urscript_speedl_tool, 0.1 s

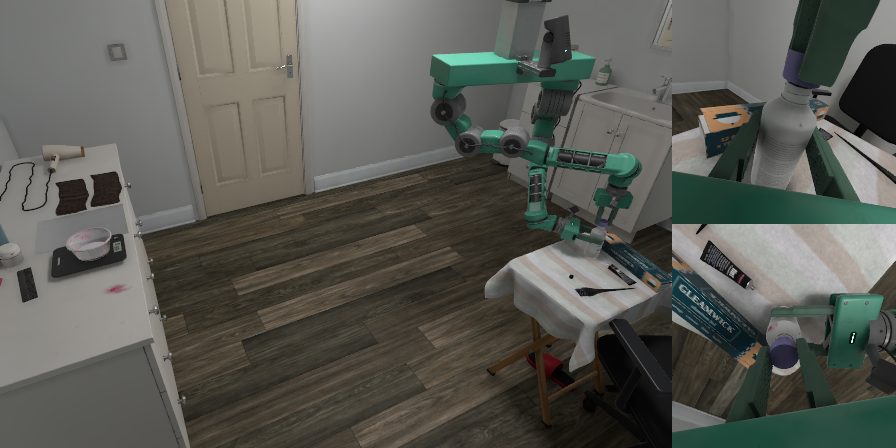R 1018 900 1375, 0 100 0, -97 0 26, 30. L 1031 962 1368, 88 9 -47, -47 0 -88, 51. Base. Camera 1704, 0 55 84, 100 0 0

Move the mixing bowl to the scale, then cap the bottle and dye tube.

speedl(in_tool([0.000, 0.000, 0.025, 0.00, 0.00, 0.00]), a=5) # right
rq_move(255) # right
speedl(in_tool([0.000, 0.000, 0.000, 0.00, 0.00, 0.00]), a=5) # left
rq_move(145) # left
set_base([0.000, 0.000, 0.00])
